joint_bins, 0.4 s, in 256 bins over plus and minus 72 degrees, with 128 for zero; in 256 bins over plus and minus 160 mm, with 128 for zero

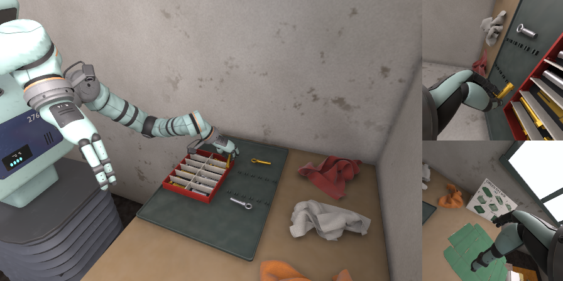R joints 140 57 -97 115 -118 109 -107, 436 -98 1183, 0 0 -100, 89 -45 0, 81, tips 13 -10 103, 18 89 104, 3 90 105. L joints 25 36 -7 108 40 -104 42, 530 370 878, 3 42 -90, -100 1 -3, 6, tips 13 -29 105, 19 -48 106, 5 -47 105. Torso joints 243. Camera 734 -326 1439, -30 77 -56, 94 34 -4

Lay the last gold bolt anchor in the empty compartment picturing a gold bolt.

128 128 128 128 128 128 128 255 128 128 128 128 128 128 128 128 128 119 142 123 137 134 152 104 0 127 128 128 128 128 128 128 128 128 128
